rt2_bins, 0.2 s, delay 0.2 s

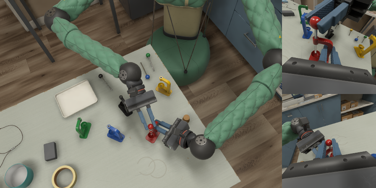R 945 34 134, 75 54 -39, 59 -81 0, 20. L 912 50 63, -34 -88 -34, -93 36 0, 12. Camera 1240 146 1010, -42 -18 -89, -25 97 -8

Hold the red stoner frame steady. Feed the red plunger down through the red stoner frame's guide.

0 128 128 124 128 128 128 255 128 128 128 128 128 128 255
